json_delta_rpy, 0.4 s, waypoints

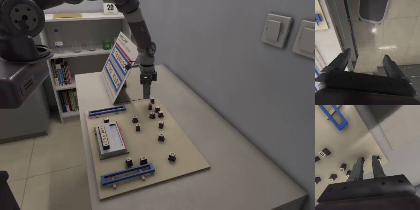R 363 -532 891, -1 1 -100, 99 -15 -1, 28. L 351 -16 1031, 0 0 -100, 0 100 0, 94. Base. Camera -559 -495 1381, 86 -8 -51, -9 -100 2

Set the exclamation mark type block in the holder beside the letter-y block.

{"right": {"position": {"x": 25.1, "y": -21.6, "z": -9.8}, "rotation": {"roll": 0.0, "pitch": -0.1, "yaw": 19.4}}, "left": {"position": {"x": -0.1, "y": 0.0, "z": 0.0}}}
